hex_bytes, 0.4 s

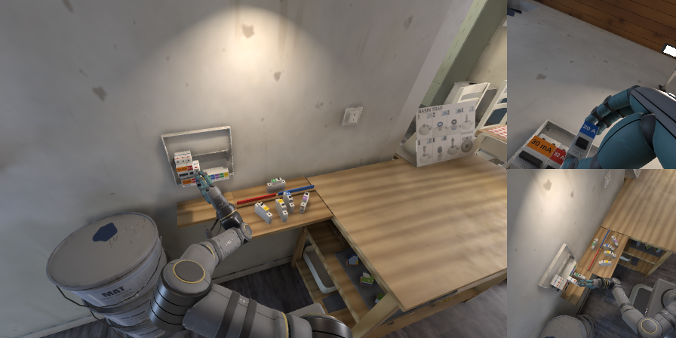R -178 457 506, -69 -7 72, 3 -100 -7, 40, tips 13 15 104, 17 68 105, 3 67 105. Base. Head -17 38. Camera 1526, 0 62 78, 100 0 0

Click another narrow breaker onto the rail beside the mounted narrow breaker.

7F98018027FC8097F7AF8800800800800800800800800800800800800800800
